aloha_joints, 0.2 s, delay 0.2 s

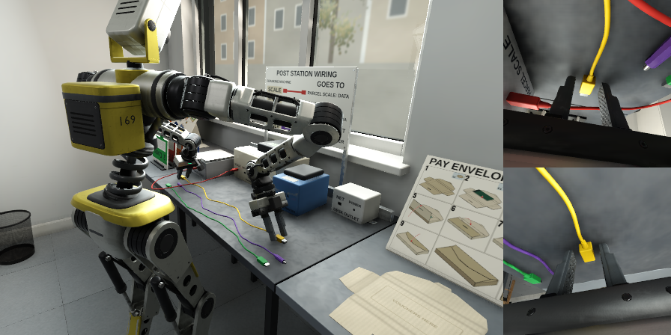R joints 69 70 -123 127 -132 86 4, 198 -378 778, -18 -47 -87, 93 -37 0, 33. L joints 69 32 -105 95 -132 90 -37, 436 224 778, 18 47 -86, -93 37 0, 33. Torso joints 429. Base. Camera -534 -700 1248, 82 47 -31, 50 -86 2
[1.196, 0.561, -1.837, 1.656, -2.296, 1.569, -0.654, 0.30, 1.208, 1.228, -2.154, 2.217, -2.298, 1.498, 0.066, 0.30, 0.429, 0.000, 0.000, 0.000]

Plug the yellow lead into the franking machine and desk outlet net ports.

[1.194, 0.567, -1.838, 1.665, -2.303, 1.563, -0.647, 0.00, 1.208, 1.229, -2.153, 2.217, -2.299, 1.498, 0.065, 0.00, 0.429, 0.000, 0.000, 0.000]
